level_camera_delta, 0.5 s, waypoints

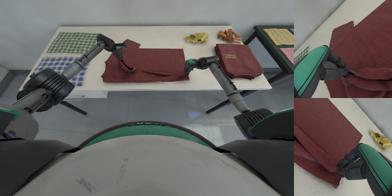R 288 566 484, 0 100 0, -17 0 99, 0, tips 14 41 125, 22 52 126, 4 53 126, -13 47 122, -28 49 109. L -193 527 582, 0 100 -1, -5 -1 -100, 0, tips 13 -43 125, 22 -51 126, 1 -51 126, -12 -47 122, -27 -49 109. Base. Head 0 63. Camera 1405, 0 90 43, 100 0 0

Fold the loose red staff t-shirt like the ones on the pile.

R503522510500500500500t506537480i496477489m501489494r500500500l500501500 L503559522501493500500t507461480i497523489m504511494r500500500l500500500 B500500500 E500500
